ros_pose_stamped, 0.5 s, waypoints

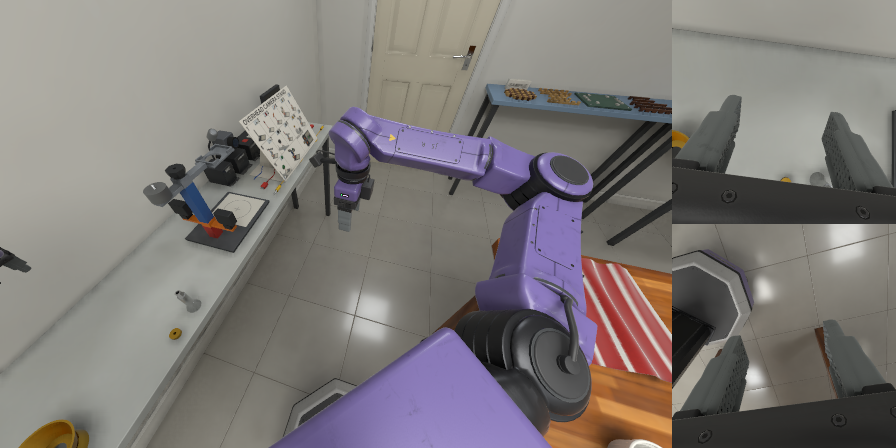R 441 -252 251, 1 0 -100, 66 -75 1, 65. L 529 375 324, 44 38 -81, 66 -75 0, 70. Base. Camera 121 -39 658, 58 -31 -75, -48 -88 0
right_pose: {position: {x: 0.4415, y: -0.2515, z: 0.2508}, orientation: {x: 0.935, y: 0.355, z: 0.003, w: 0.002}}
right_gripper: {position: 0.0646}
left_pose: {position: {x: 0.5289, y: 0.3751, z: 0.3239}, orientation: {x: -0.892, y: -0.334, z: -0.286, w: 0.106}}
left_gripper: {position: 0.0699}
base: {forward: 0.0000, left: 0.0000, turn_left: 0.000}

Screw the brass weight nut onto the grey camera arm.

right_pose: {position: {x: 0.4403, y: -0.2486, z: 0.2516}, orientation: {x: 0.935, y: 0.356, z: 0.003, w: 0.003}}
left_pose: {position: {x: 0.5266, y: 0.3777, z: 0.3243}, orientation: {x: -0.892, y: -0.333, z: -0.285, w: 0.107}}
base: {forward: 0.0053, left: 0.0004, turn_left: 0.157}
